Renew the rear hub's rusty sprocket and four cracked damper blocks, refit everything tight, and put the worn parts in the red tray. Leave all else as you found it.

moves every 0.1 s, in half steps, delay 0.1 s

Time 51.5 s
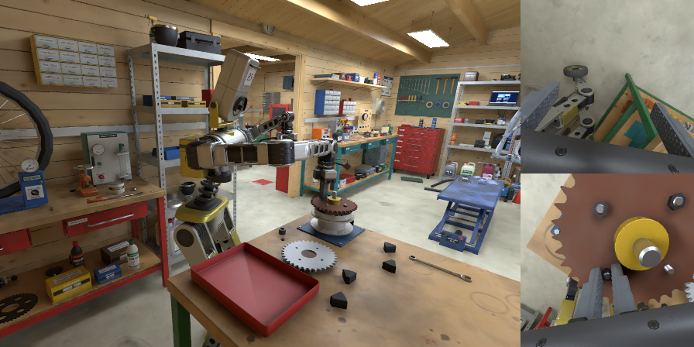C515 R565597512500600500526500403012e515541460 L537577632500600500589500455110e483554667

R500500500500382500500
R500500500500382500500
R500500500500382500500
R500500498500382500500
R500500498500382500500
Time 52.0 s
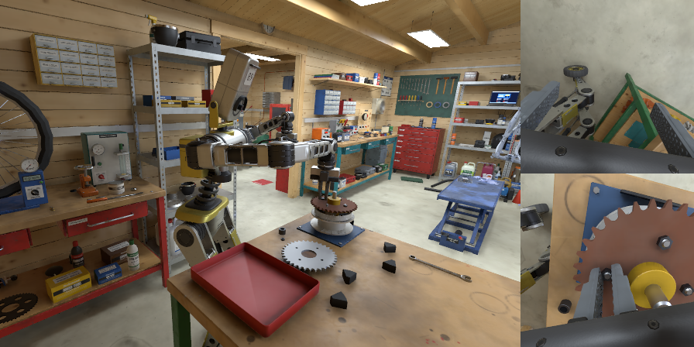C515 R565597512500600500598500479012e515542460 L537577632500600500589500455110e483554667

R500500498500382500500
R500500498500382500500
R500500498500382500500
R500500498500382500500
R500500498500382500500
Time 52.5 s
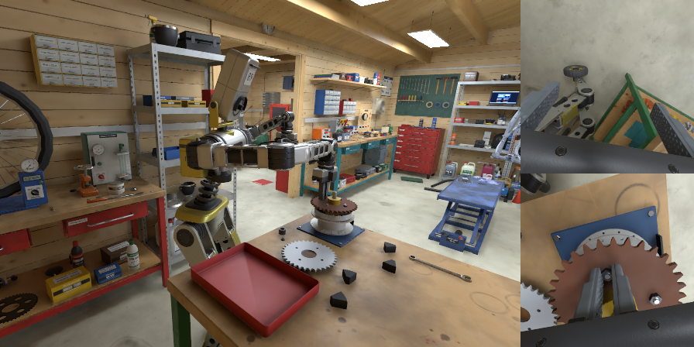C515 R565597512500600500564500577012e516544460 L537577632500600500589500455110e483554667

R500500498500382500500
R500500500500382500500
R502500500500390500500
R502500500500430500500
R502500500500474498510
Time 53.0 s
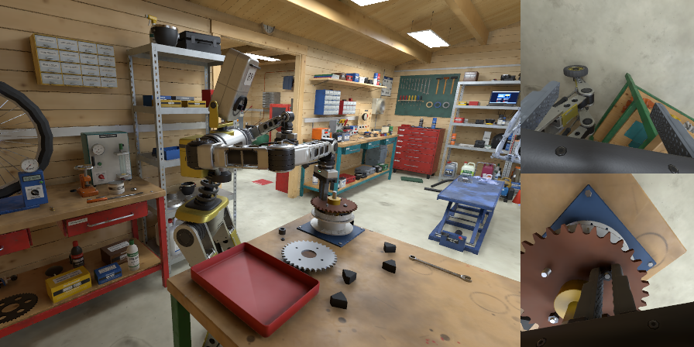C515 R565597512499600500467500594012e516545460 L537577632500600500589500455110e483554667

R500500500500496498507
R500500500500500500500
hold
R500500500500508500500
R500500500500548500500
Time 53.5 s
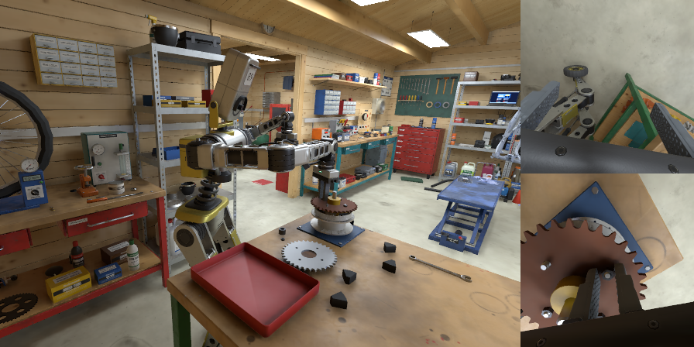C515 R565597512500600500463500593019e516545460 L537577632500600500589500455110e483554667

R500500500500592500500
R500500500500614500500
R500500500500616500500
R500500500500616500500e500492500
R500500500500618500500
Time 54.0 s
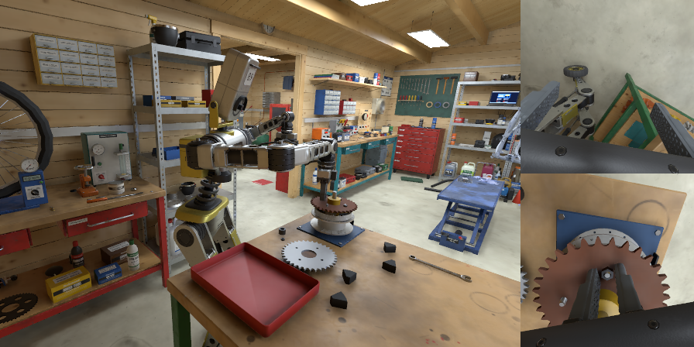C515 R565597512500600500548500588019e516544460 L537577632500600500589500455110e483554667

R500500502500618500500
R500500502500618500500
R500498500500618500500
R500500500500618500500
R500500500500618500500
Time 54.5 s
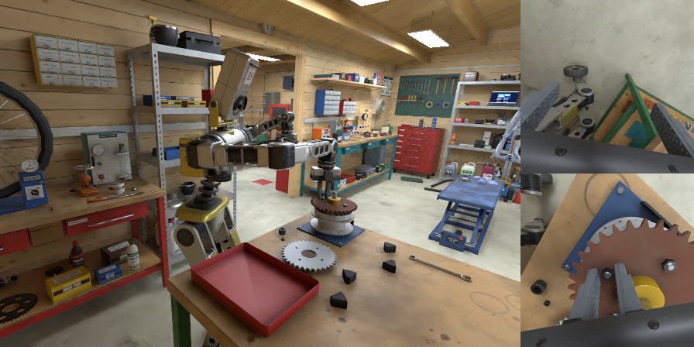C515 R565597512500600500600500498019e516543460 L537577632500600500589500455110e482553667

R500500500500618500500e498490500
R500500500500616500500
R500500500500616500500
R500500500500618500500
R500500500500618500500
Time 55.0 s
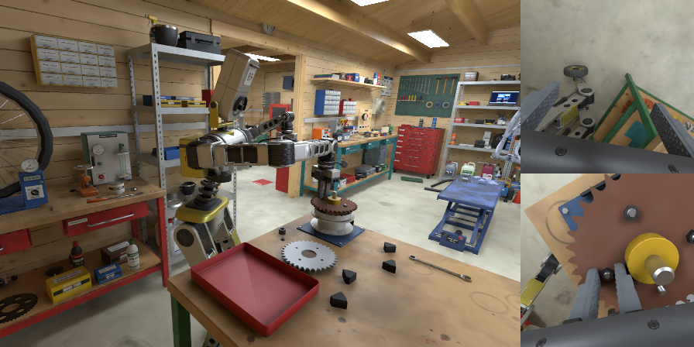C515 R565597512500600500545500410019e515541460 L537577632500600500589500455110e483554667

R500500500500618500500
R500500500500618500500
R500500500500618500500
R500500500500616500500
R500500500500616502500
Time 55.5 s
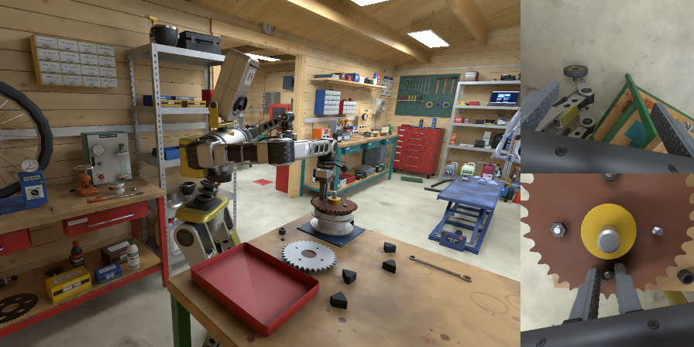C515 R565597512500600500441500419019e515540460 L537577632500600500589500455110e483554667

R500500500500618502500
R500500500500618500500
R500500500500610500500e498482502
R500500498500570500500
R500498500
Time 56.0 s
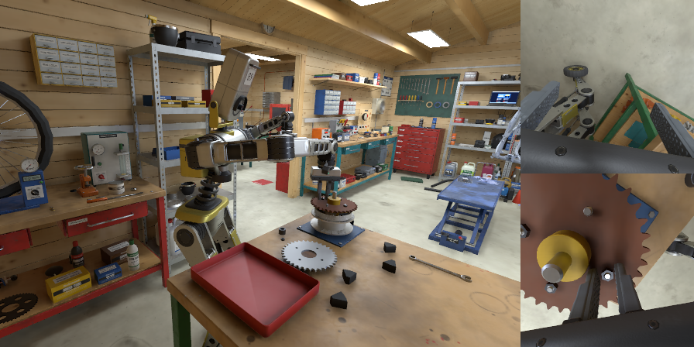C515 R565597512500600500400500509019e515537460 L537577632500600500589500455110e483554667

hold
hold
R500500500500500500481
hold
hold
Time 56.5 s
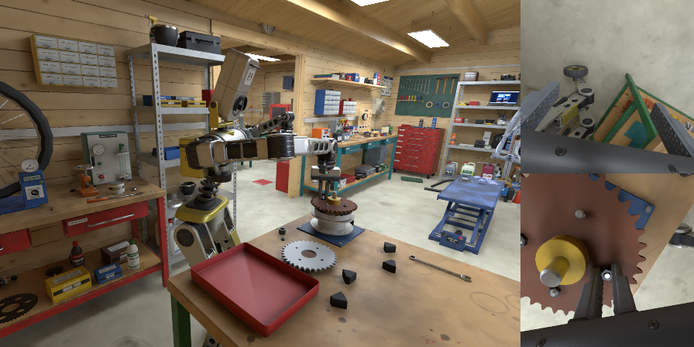C515 R565597512500600500401500513012e515536460 L537577632500600500589500455110e483554667

hold
R500500500500492500500
R500500500500452500500
R500500500500408500500
R500500500500386500500
R500500500500382500500
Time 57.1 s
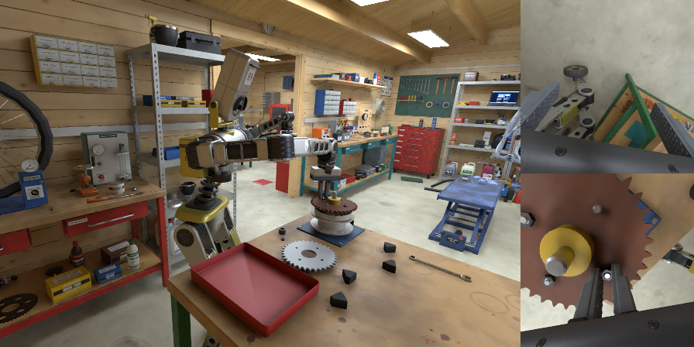C515 R565597512500600500402500479012e515537460 L537577632500600500589500455110e483554667

R500500500500382500500
R500500500500384500500
R500500500500384500500
R500500500500382500500
R500500500500382500500
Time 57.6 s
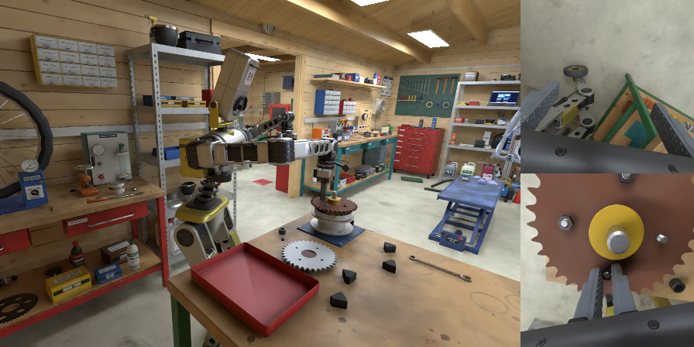C515 R565597512499600500473500404012e515540460 L537577632500600500589500455110e483554667

R500500500500382498500
R500500500500382500500
R500500500500382500500
R500500500500382500500
R500500500502382500500
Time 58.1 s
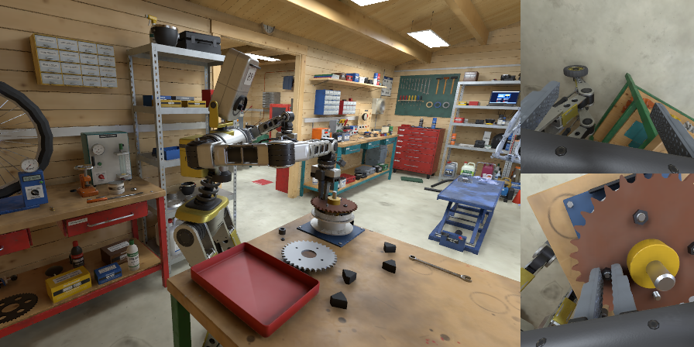C515 R565597512500600500574500432012e516542460 L537577632500600500589500455110e483554667

R500500500500384500500
R500500500500384500500
R500500498500382500500
R500500498500382500500
R500500498500382500500
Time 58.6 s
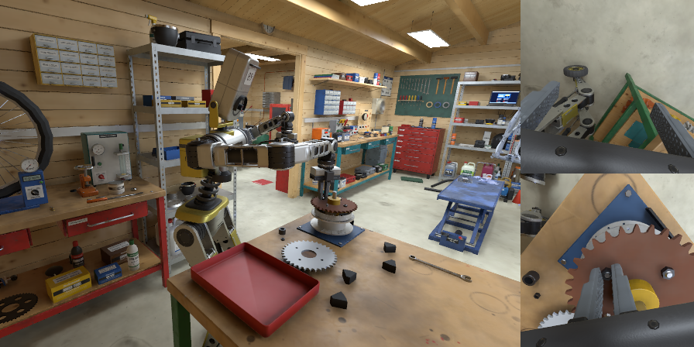C515 R565597512500600500594500534012e516543460 L537577632500600500589500455110e483554667

R500500500500382500500
R500500500500382500500
R500500500500384500500
R500500500500384500500
R500500500500390500500
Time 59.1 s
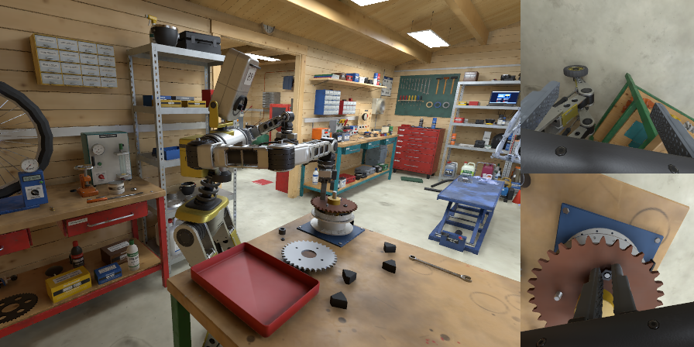C515 R565597512500600500514500599012e516544460 L537577632500600500589500455110e483554667

R500500500500430500500
R500500500500474500510
R500500500500496500507
R500500500500508500500
R500500500500550500500
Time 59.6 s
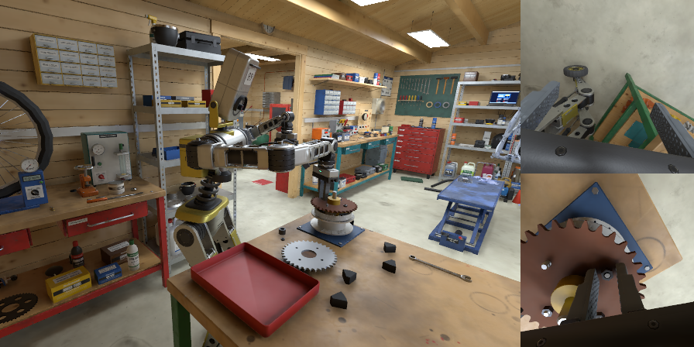C515 R565597512500600500462500592019e516545460 L537577632500600500589500455110e483554667

R500500500500592500500
R500500500500612500500
R500500500500616500500e502490502
R500500500500618500500
R500500500500618500500
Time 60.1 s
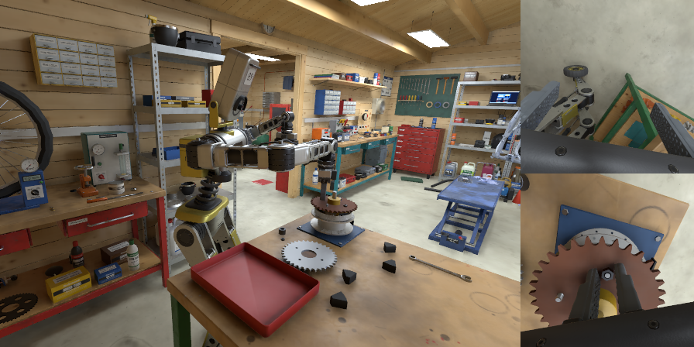C515 R565597512500600500538500593019e516544460 L537577632500600500589500455110e483553667

R500502500500618500500
R500500500500618500500
R500500500500618500500
R500498500500618500500
R500500500500618500500
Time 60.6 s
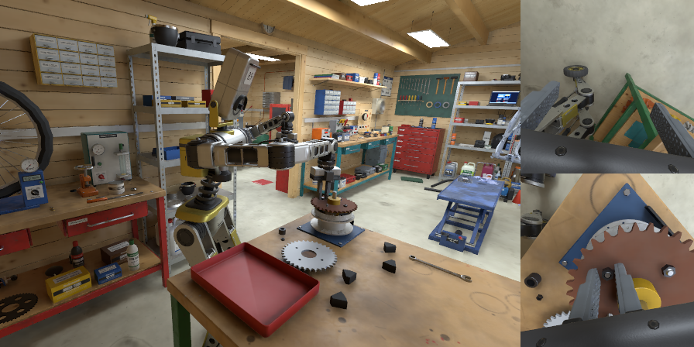C515 R565597512500600500600500509019e516543460 L537577632500600500589500455110e483553667

R500500500500618500500
R500500500500616500500
R500500500500616500500
R500500500500618500500e500488502
R500500500500618500500
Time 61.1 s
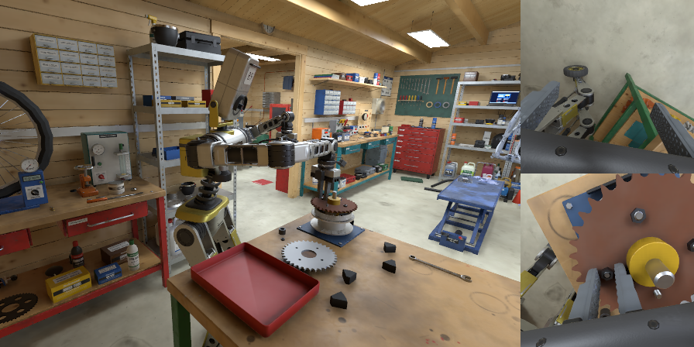C515 R565597512500600500554500416019e515542460 L537577632500600500589500455110e483553667

R500500500500618500500
R500500500500618500500
R500500500500618500500
R500500500500616502500
R500500500500616502500
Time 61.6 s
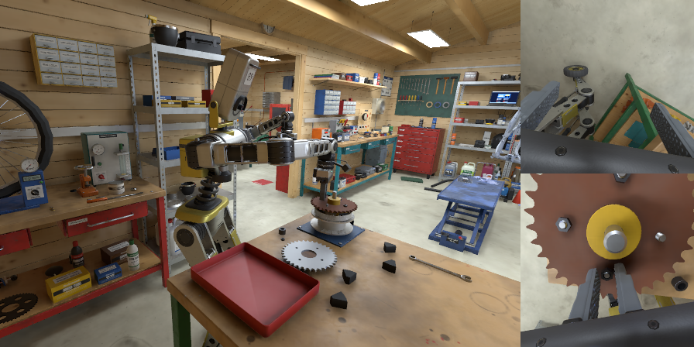C515 R565597512500600500460500409019e515539460 L537577632500600500589500455110e483554667

R500500500500618500500
R500500500500618500500
R500500500500610500500
R500500500500570500500
hold
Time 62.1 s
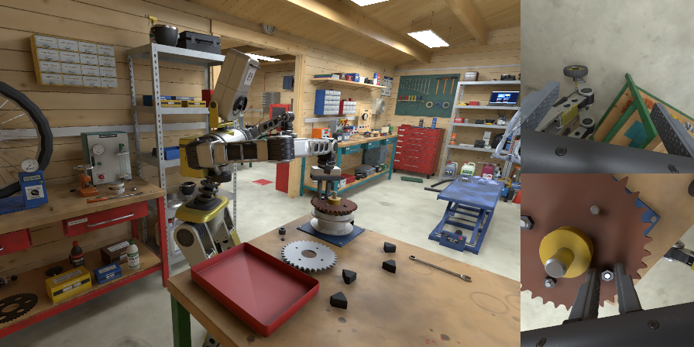C515 R565597512500600500400500502019e515538460 L537577632500600500589500455110e483554667

hold
hold
R500500500500500500481
hold
hold
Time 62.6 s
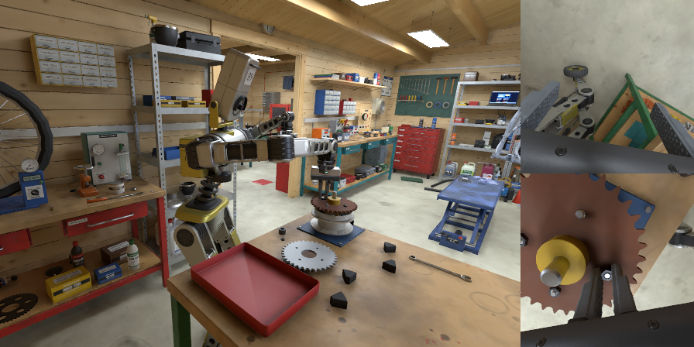C515 R565597512500600500401500513013e515537460 L537577632500600500589500455110e483554667

hold
R500500500500474500500
R500500500500428500500
R500500500500394500500
R500500500500384500500
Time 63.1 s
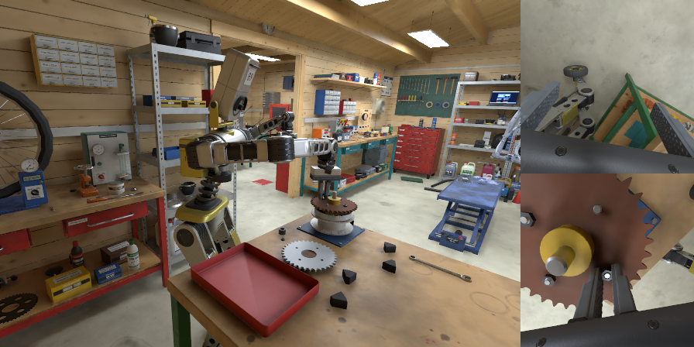C515 R565597512500600500402500479012e515538460 L537577632500600500589500455110e483554667

R500500500500382500500
R500500500500382500500
R500500500500382500500
R500500500500384500500
R500500500500384500500
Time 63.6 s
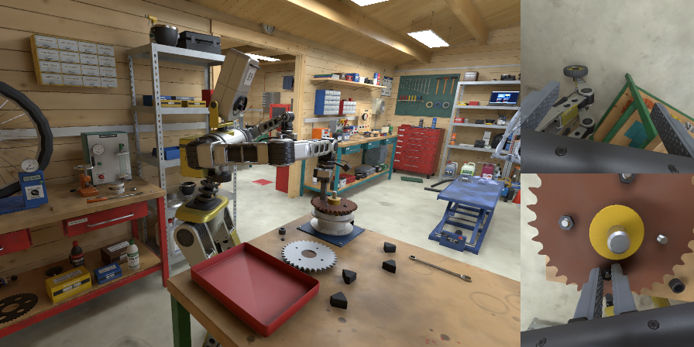C515 R565597512500600500474500403012e515540460 L537577632500600500589500455110e483554667

R500500500500382500500
R500500500500382500500
R500500500500382500500
R500500500500382500500
R500500500502382500500
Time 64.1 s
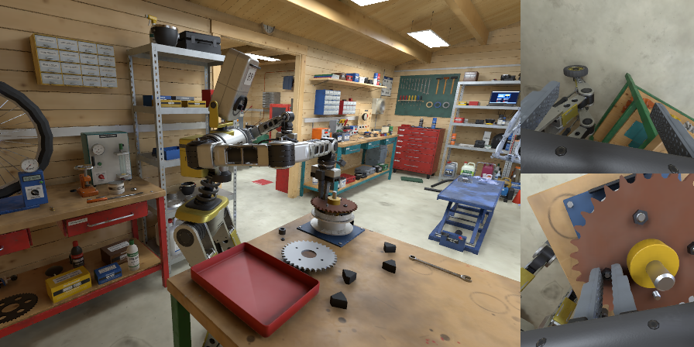C515 R565597512500600500573500432012e516542460 L537577632500600500589500455110e483554667

R500500500502382500500
R500500498500384500500
R500500498500384500500
R500500498500382500500
R500500498500382500500
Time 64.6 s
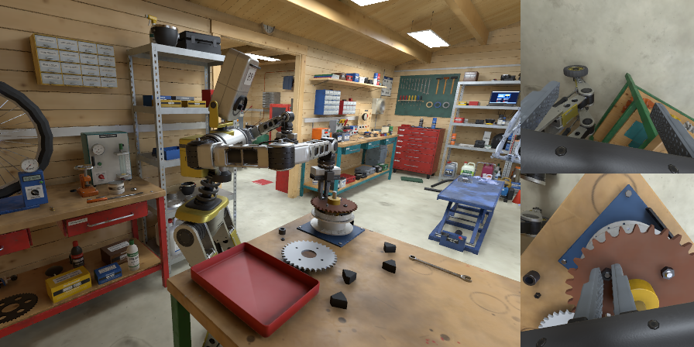C515 R565597512500600500594500534012e516543460 L537577632500600500589500455110e483554667

R500500498500382500500
R500500498500382500500
R500500500500382500500
R500500500500384500500
R500500500500384500500
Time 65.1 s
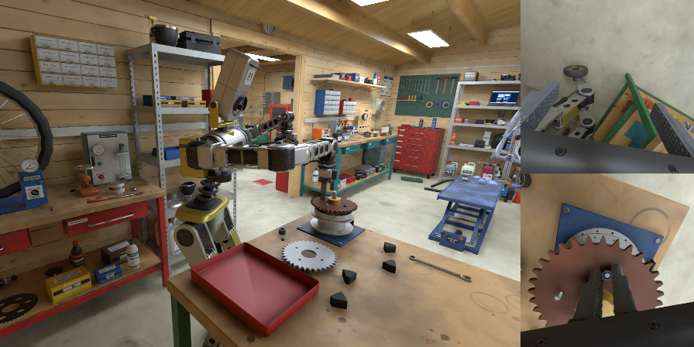C515 R565596512500600500513500599012e516544460 L537577632500600500589500455110e483554667

R500500500500408500500
R500500500500454500500
R500500500500488500510
R500500500500498500507
hold
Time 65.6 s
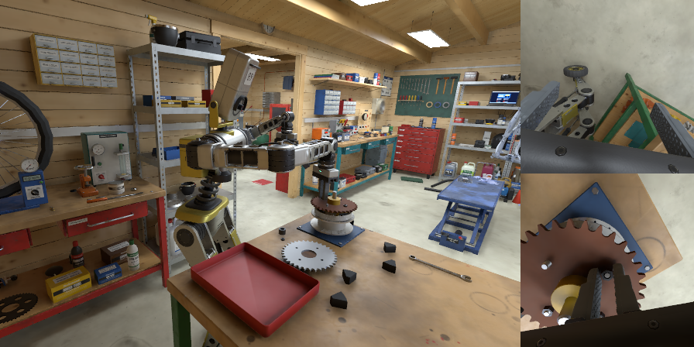C515 R565596512500600500462500592021e516545460 L537577632500600500589500455110e483554667

hold
R500500500500528500500e502492502
R500500500500574500500
R500498500500606500500
R500500500500616500500
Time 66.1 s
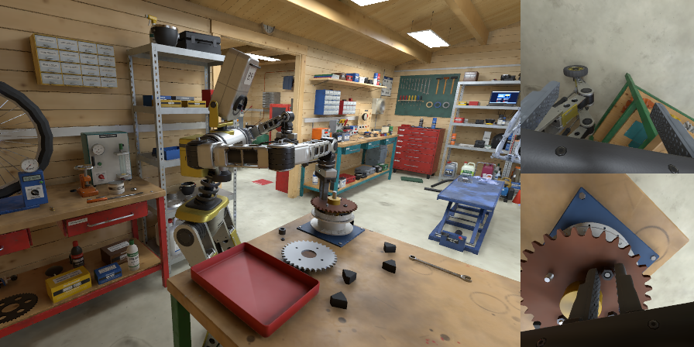C515 R565596512500600500496500600019e516544460 L537577632500600500589500455110e483553667

R500500500500616500500
R500500500500616500500
R500500500500618500500
R500500500500618500500
R500500500500618500500
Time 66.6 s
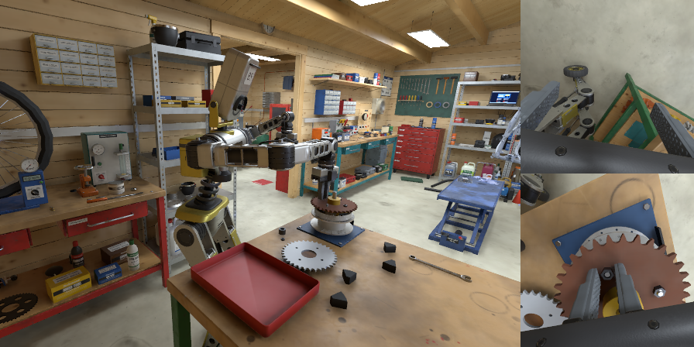C515 R565596512500600500587500550019e516543460 L537577632500600500589500455110e483553667

R500500500500618500500
R500500500500618500500
R500500500500618500500
R500500500500616500500e498486500
R500500500500616500500
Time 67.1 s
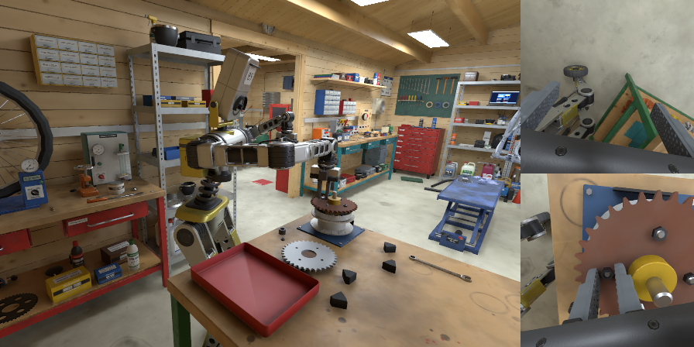C515 R565597512499600500584501446019e516543460 L537577632500600500589500455110e483553667

R500500500500618500500
R500500500500618500500
R500500500498618500500
R500500500498618500500
R500500500500618500500
